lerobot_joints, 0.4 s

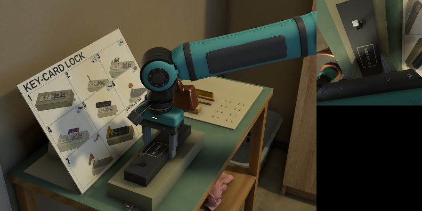R joints -23 8 95 0 76 118, 683 270 64, 0 0 -100, 100 -8 0, 60. Camera 322 1074 701, 36 -79 -50, -92 -40 -2
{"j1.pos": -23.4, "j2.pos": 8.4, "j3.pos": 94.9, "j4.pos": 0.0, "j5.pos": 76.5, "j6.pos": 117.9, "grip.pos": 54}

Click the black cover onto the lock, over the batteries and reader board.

{"j1.pos": -23.5, "j2.pos": 8.5, "j3.pos": 94.6, "j4.pos": -0.3, "j5.pos": 77.0, "j6.pos": 118.1, "grip.pos": 68}
